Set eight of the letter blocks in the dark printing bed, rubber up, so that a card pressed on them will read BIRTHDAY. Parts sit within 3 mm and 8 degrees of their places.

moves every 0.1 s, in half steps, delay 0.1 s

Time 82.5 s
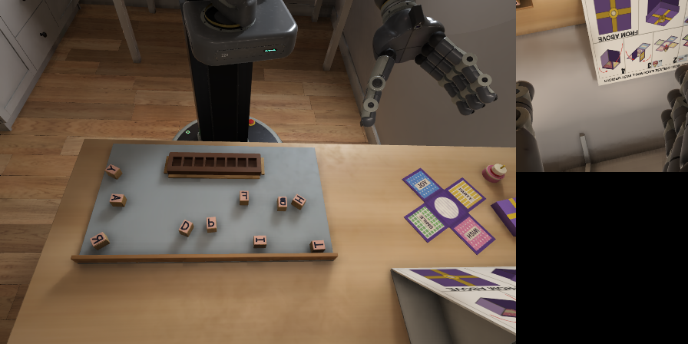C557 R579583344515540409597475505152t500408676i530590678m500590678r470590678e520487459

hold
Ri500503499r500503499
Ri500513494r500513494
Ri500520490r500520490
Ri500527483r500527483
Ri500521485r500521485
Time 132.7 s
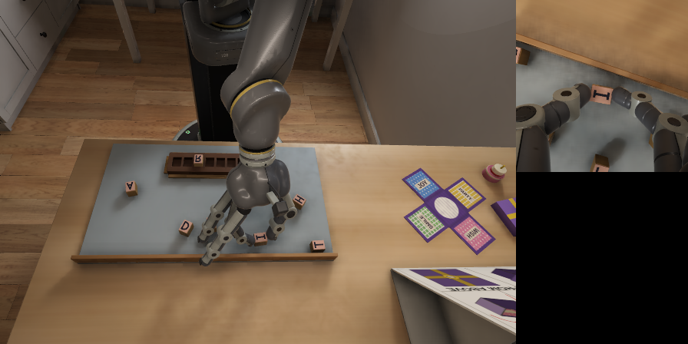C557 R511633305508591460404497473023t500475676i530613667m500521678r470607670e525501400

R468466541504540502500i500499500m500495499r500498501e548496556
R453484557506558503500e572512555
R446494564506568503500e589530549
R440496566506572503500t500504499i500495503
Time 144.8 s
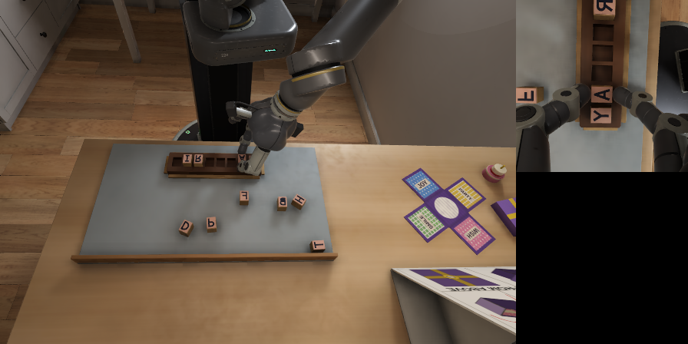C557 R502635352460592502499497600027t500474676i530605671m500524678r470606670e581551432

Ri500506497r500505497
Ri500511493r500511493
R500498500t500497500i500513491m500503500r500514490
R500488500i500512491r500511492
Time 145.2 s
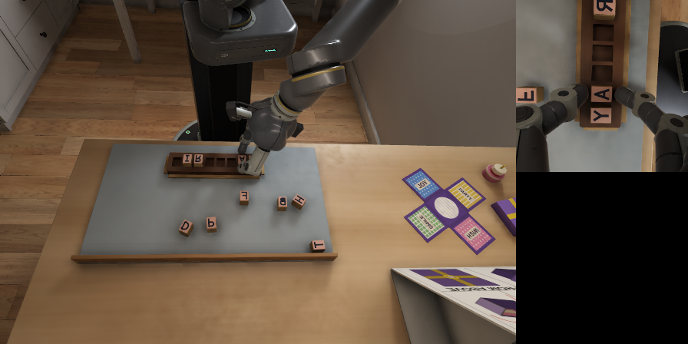C557 R502635352460592502499497600032t500471676i530615665m500526678r470615664e581551432

R500476500i500509493r500508494
R500468500502498500500r500505496
R506470495502496500500i500503498
R521482484500486500500r500502499
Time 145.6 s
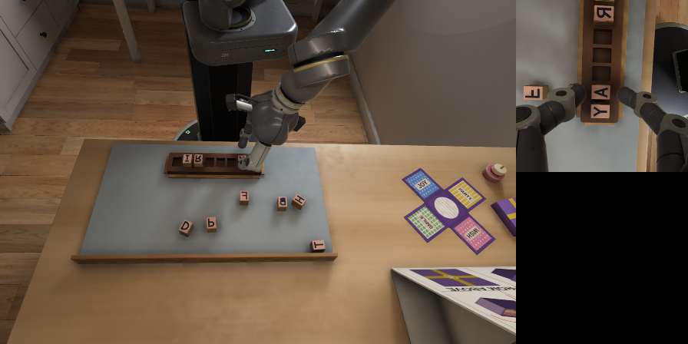C557 R503629351460592502498496600036t500469676i530624657m500528679r470623658e580547433

R541494472500472500500
R564500458500458500500
R581500442498446500500i500502498
R588500437498440500500i500502498
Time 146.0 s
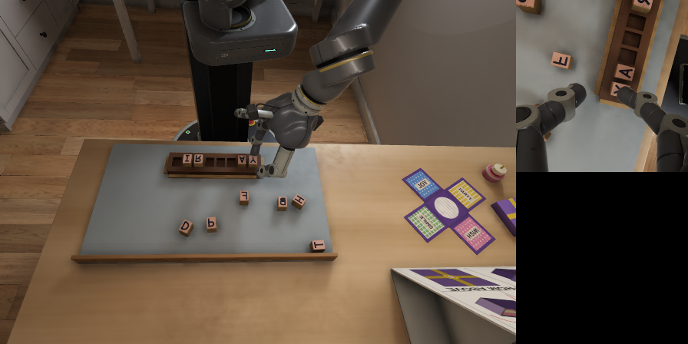C557 R514628344461592492473496596036t500469676i530623659m500528679r470625657e580546437

R588500437500438500500
R577500444500446498500
R562500454498456498500
R535500472498472498500i500503497
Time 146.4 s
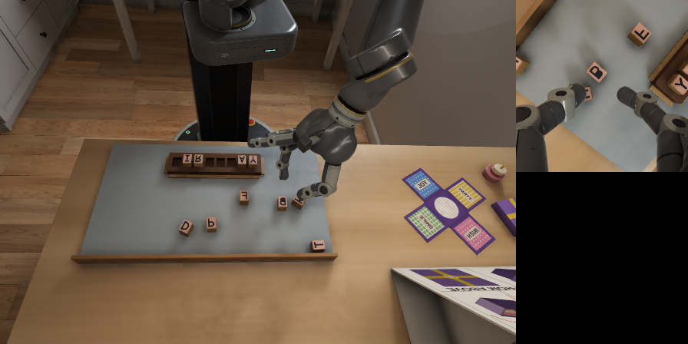C557 R532628330468592477435496576036t500469676i530623659m500528679r470625657e579541439

R517502488498488498500
hold
R500504500
hold
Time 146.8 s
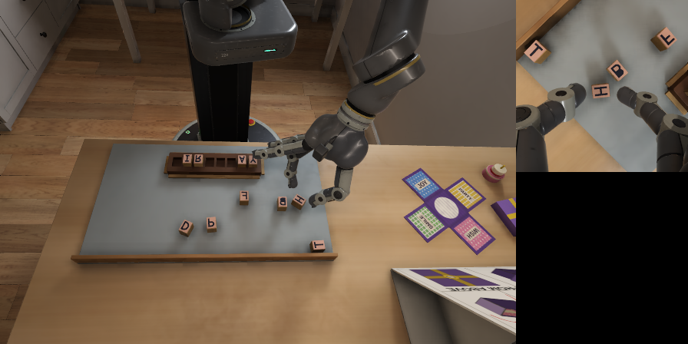C557 R536629327470592474429497570036t500469676i530622659m500528679r470625657e578540439

hold
hold
R498520500
R498538500
R498540500
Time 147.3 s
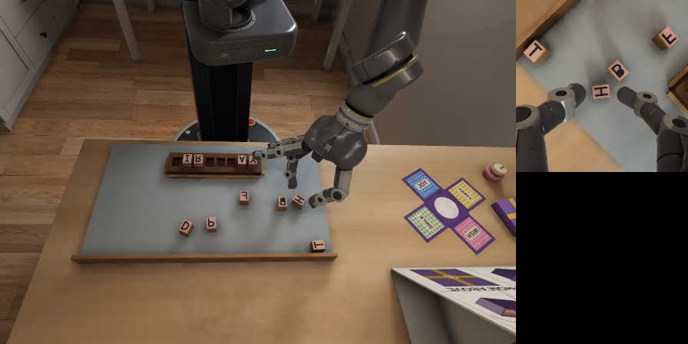C557 R535632327470592474429497570036t500469676i530622659m500528679r470625657e579542438

R500530502t500505500i500502498m500495500
R500518500m500494500
R500510500t500505500m500494500
R500504500t500505500i500503497m500494500
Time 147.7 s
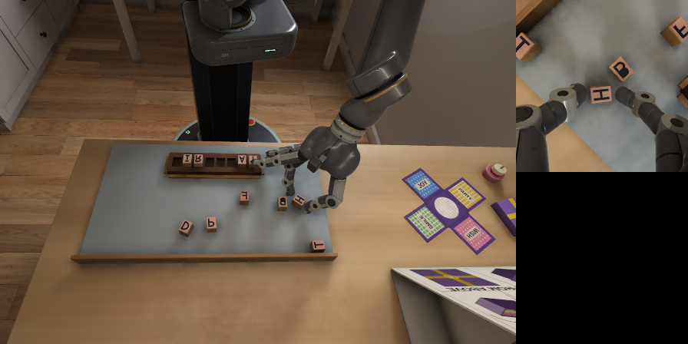C557 R535638327470592473429497570030t500472676i530622660m500525679r470625657e580544437

R500502500t500505500
R500502500t500501500m500497499
R500504500t500504498i500501499m500493497r500496503
Ri500498502r500493506
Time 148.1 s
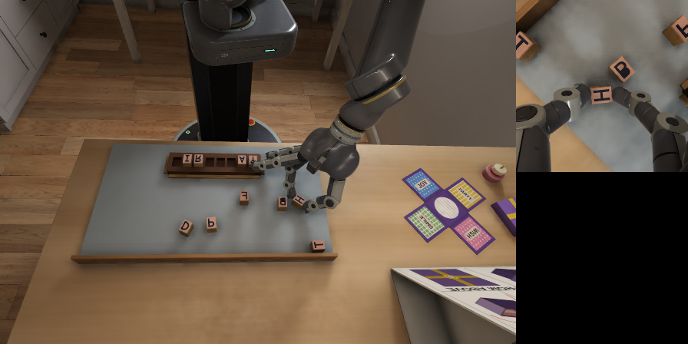C557 R535638327470592473429497570023t500475676i530621661m500521679r470624657e580544437

Rt500505499i500496503m500492498r500493506
Rt500505499i500496503m500493498r500492506
Rr500492506
R500498500i500495503r500493505
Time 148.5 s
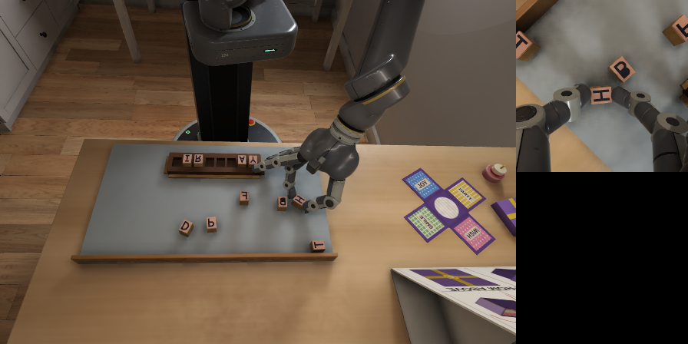C557 R535639327470592473429497570022t500475676i530616664m500521678r470615665e580545437

R500486500i500495503r500494504
R498472502i500495504
R485458508502508500500i500494504r500497502
R467452515504520500500i500496502r500497501
